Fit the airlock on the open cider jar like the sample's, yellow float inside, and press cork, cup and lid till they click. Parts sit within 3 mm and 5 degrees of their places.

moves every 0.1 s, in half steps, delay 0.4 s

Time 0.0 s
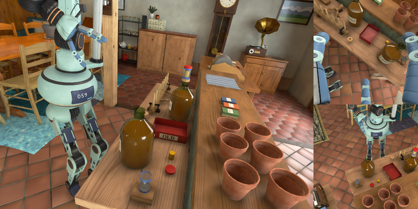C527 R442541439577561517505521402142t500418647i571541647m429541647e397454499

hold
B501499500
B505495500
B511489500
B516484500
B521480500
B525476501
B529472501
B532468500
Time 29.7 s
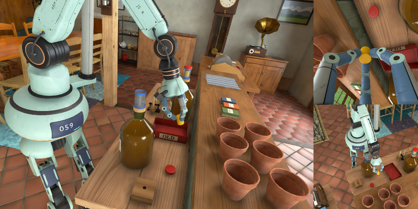C527 R529581393536593490466523591021t500481646i515508647m483509646e443466414

R413448478513500548500
R401460510517500550500
R409466543519500546500
R423470561517500541500
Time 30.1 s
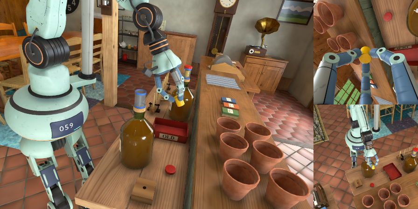C527 R521559384544589484469531590021t500481646i515508647m483509646e424457417

R452490553510500527500
R473508537505500515500
R489512519
hold
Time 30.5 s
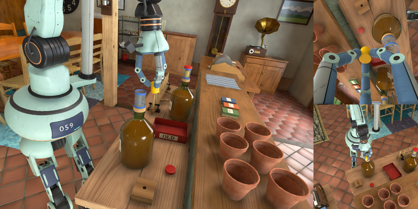C527 R500549385512599495463509592021t500481646i515508647m483509646e418456418

hold
R500500500
R499502502
R499510502499500502500
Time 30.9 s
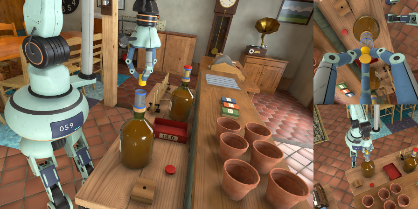C527 R493549393500600500462500593021t500481646i515508647m483509646e416455420

R499520502497500505500
R499530502497500505500
R499532502496500502500
R500530500
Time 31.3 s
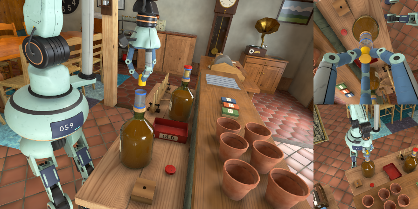C527 R493549394500600500462500593021t500481646i515508647m483509646e417455420

R500526500
R500520500
R500516500
hold
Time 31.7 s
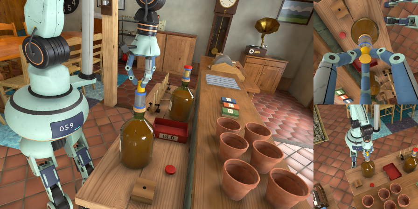C527 R492555394497600497462501592021t500481646i515508647m483509646e419456419

hold
hold
Rt500502499i497498499m502499499
R500498500t500499500i499500500m501500500
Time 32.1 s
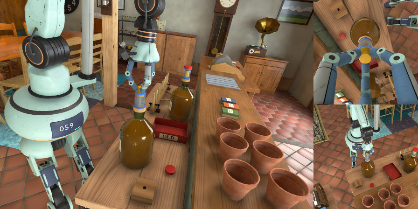C527 R492560394497600497462501592021t500481646i515508647m483509646e421456418

R500496500t500498500i502501500m498501500
R500494500t500496500i504502500m496502500
R500488500t500490500i511507499m490505500
R500478500t500482500i518510499m485509500
R500470500t500485500i515509500
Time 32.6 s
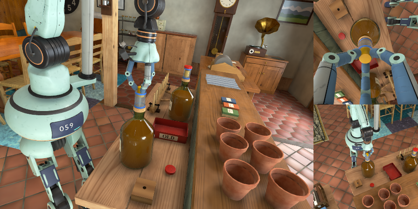C527 R492559394497600497462502592022t500481646i515509647m483510646e421456418

R500468500t500491500i509505500m492505500
R500480500
hold
R500500500
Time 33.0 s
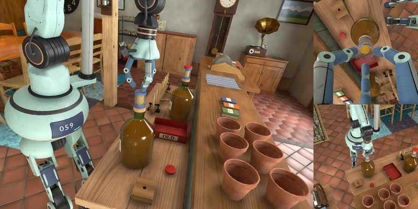C527 R493556394497600497462502592041t500471647i524514647m475514646e420456419

hold
hold
hold
hold
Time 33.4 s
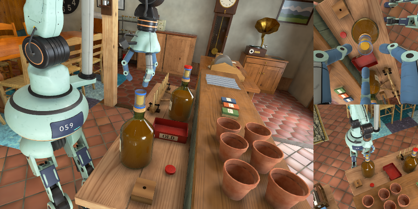C527 R492552394497600497462502592060t500462647i533519647m467519646e418456419

hold
hold
hold
hold
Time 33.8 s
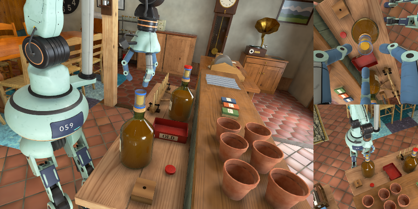C527 R492552394497600497462502592060t500462647i533519647m467519646e418456419

R497492475499500497500
R494488448496498491500
R493494419488498477500
R495502399482498464500
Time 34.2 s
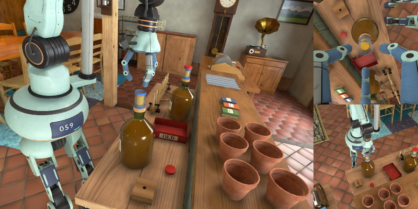C527 R492552394497600497462502592060t500462647i533519647m467519646e418456419

R506506389474496458500
R522510390469494458500
R555516421470494461500
R583528454475496464500
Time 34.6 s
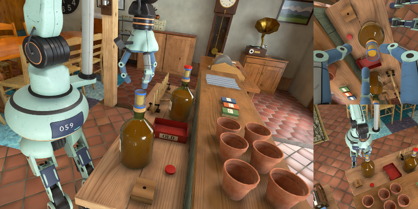C527 R492551383506600493462508592060t500462647i533519647m467519646e415455419

R592546502488494474500
R588564536498492487500
R574578551508492502500
R563590554513492513500
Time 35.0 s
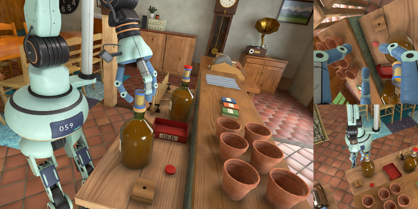C527 R498553361535591476465536586060t500462647i533519647m467519646e414455419

R553602548519494527500
R542608539521494538500
R532612533523494544500
R526616527522496546500
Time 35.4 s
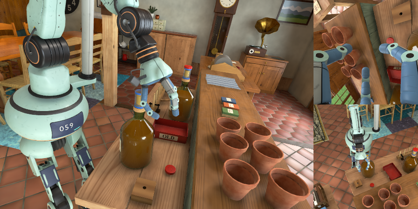C527 R517565366545586476465542584060t500462647i533519647m467519646e428459412

R521618520516498535500
R512618514511498525500
R505616510506500513500
R503608507
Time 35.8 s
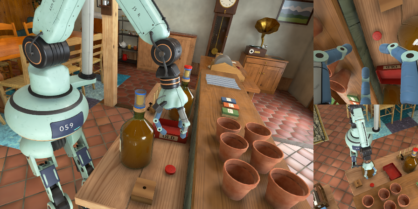C527 R525589375520598491453518586060t500462647i533519647m467519646e451473405

R501588503
R500560500
R500530500
R499510502
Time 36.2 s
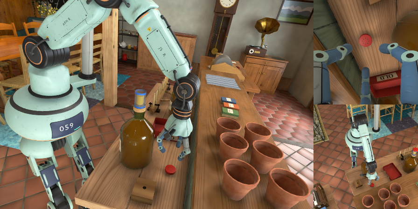C527 R528615379499600500450499587060t500462647i533519647m467519646e469493399

R500500500
hold
R500502500t500505500i496498500m504498500
R500514500
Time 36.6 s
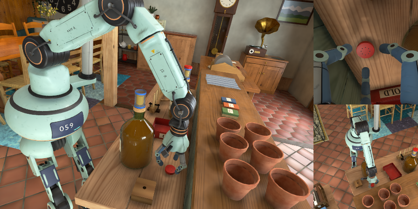C527 R529629379500600500450499587060t500462647i533519647m467519646e475502398

R500526500t500505500i496498500m504498500
R500530500t500505500i496498500m504498500
R500526500t500505500i496498500m504498500
R500516500t500505500i496498500m504498500
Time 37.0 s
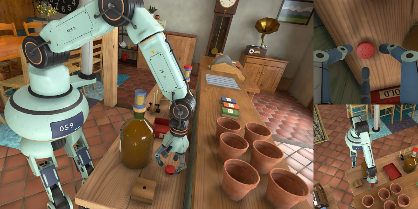C527 R528630379500600500450500587057t500464647i532518647m468518646e475502398

Rt500505500i496497500m504498500
Rt500505500i496497500m504498500
Rt500505500i496497500m504498500
Rt500506498i492496497m507495497
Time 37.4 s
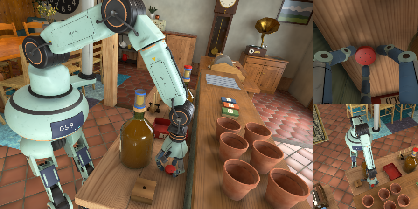C527 R529636379500600500450500587046t500470647i527516647m473516646e477506397

Rt500519491i476487487m523486488
Rt500529483i464479474m536479475
Rt500532481i461478471m539478471
R500494500i462478472
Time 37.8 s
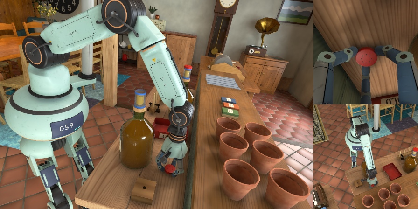C527 R529636379500600500450500587039t500474647i525514647m475515647e477506397

R500472500t500530483m538478472
R500444500t500529483
R500412500
R498390499
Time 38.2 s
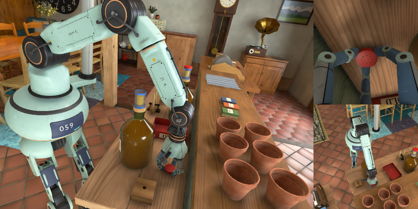C527 R528636379500600500450500587035t500477645i523514646m477514646e477506397

R498378496498500496500
R494376494495500490500
R490376494489500475500
R487378490483500459500
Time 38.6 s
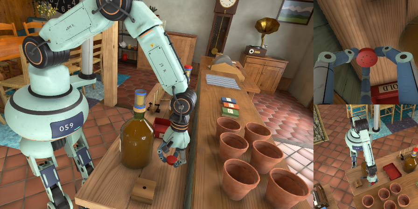C527 R528621379500600500450500587035t500477645i523514646m477514646e473498398

R482380487479500453500
R477382484479500453500
R471382478480500460500
R464386471483500471500
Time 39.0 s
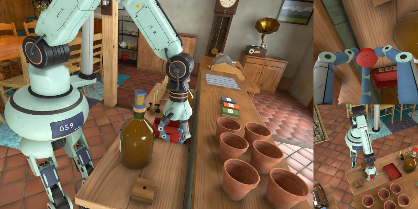C527 R527594377515599494451513586035t500477645i523514646m477514646e458479403

R452394464487502487500
R438410463494502506500
R417438471504502524500
R403470491516502540500
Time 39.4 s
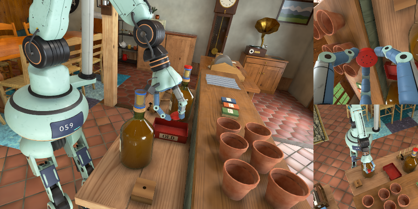C527 R522567373546586479460541582035t500477645i523514646m477514646e434462411

R413494536523500547500
R436504580528500547500m539479471
R462500603527500544500
R484492605523500539500
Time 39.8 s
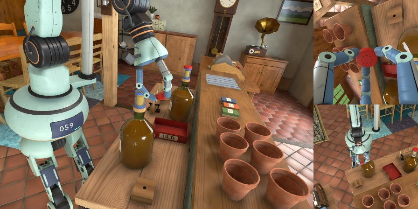C527 R506551367539589478458539582035t500477645i523514646m477514646e416455418

R494498583514500527500
R501510552508500514500
R501510526
hold
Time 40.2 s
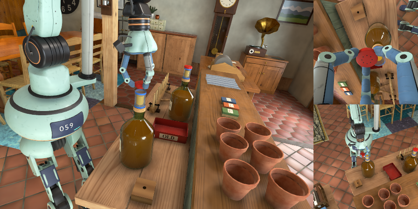C527 R493550384509599495450509586035t500477645i523514646m477514646e414455419

hold
Ri461479472
R502504501
R503512499
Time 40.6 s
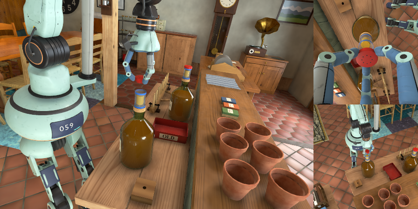C527 R493551394500600500450500587035t500477645i523513646m477514646e417455419

R501520498
R501526498
R502530497
R501528498
R500524500
